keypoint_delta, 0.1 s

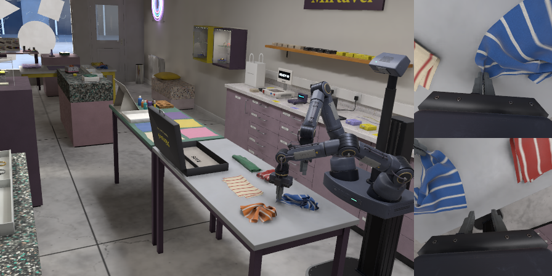R 557 811 2028, 0 100 0, -6 0 100, 38. L 406 895 1871, 0 100 0, 84 0 -54, 2. Base. Camera 1774, 1 30 95, 100 -4 0

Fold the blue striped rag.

R500500500 L492499499503500495499500506
